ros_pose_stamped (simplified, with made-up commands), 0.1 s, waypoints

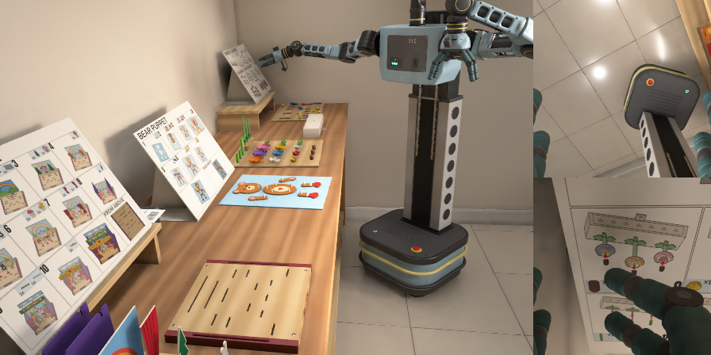R 197 -920 1038, 64 -71 -31, 74 67 0, 45, tips 19 -66 131, 19 -5 128, -19 -6 126, -19 -66 131. L 342 354 1086, 0 0 -100, 24 -97 0, 112, tips 19 66 131, 19 -66 131, -19 -66 131, -19 66 131. Base. Camera 1678 1171 1343, -53 -76 -37, -80 59 -7
right_pose: {position: {x: 0.1971, y: -0.9197, z: 1.0383}, orientation: {x: 0.326, y: 0.740, z: -0.240, w: 0.537}}
right_gripper: {position: 0.0453}
right_thumb: {thumb_x: 0.0185, thumb_y: -0.0660, thumb_z: 0.1314}
right_index: {index_x: 0.0186, index_y: -0.0045, index_z: 0.1280}
right_middle: {middle_x: -0.0186, middle_y: -0.0060, middle_z: 0.1264}
right_ring: {ring_x: -0.0186, ring_y: -0.0658, ring_z: 0.1311}
left_pose: {position: {x: 0.3417, y: 0.3543, z: 1.0865}, orientation: {x: 0.992, y: 0.123, z: 0.002, w: 0.000}}
left_gripper: {position: 0.1117}
left_thumb: {thumb_x: 0.0185, thumb_y: 0.0661, thumb_z: 0.1310}
left_index: {index_x: 0.0186, index_y: -0.0661, index_z: 0.1311}
left_middle: {middle_x: -0.0186, middle_y: -0.0661, middle_z: 0.1311}
left_ring: {ring_x: -0.0186, ring_y: 0.0661, ring_z: 0.1310}
base: {forward: 0.0000, left: 0.0000, turn_left: 0.000}

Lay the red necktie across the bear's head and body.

right_pose: {position: {x: 0.1971, y: -0.9198, z: 1.0382}, orientation: {x: 0.326, y: 0.742, z: -0.237, w: 0.536}}
right_gripper: {position: 0.0428}
right_thumb: {thumb_x: 0.0185, thumb_y: -0.0680, thumb_z: 0.1304}
right_index: {index_x: 0.0186, index_y: -0.0097, index_z: 0.1247}
right_middle: {middle_x: -0.0186, middle_y: -0.0108, middle_z: 0.1230}
right_ring: {ring_x: -0.0186, ring_y: -0.0678, ring_z: 0.1301}
left_pose: {position: {x: 0.3422, y: 0.3549, z: 1.0861}, orientation: {x: 0.992, y: 0.123, z: 0.002, w: 0.001}}
base: {forward: -0.0007, left: -0.0006, turn_left: 0.000}
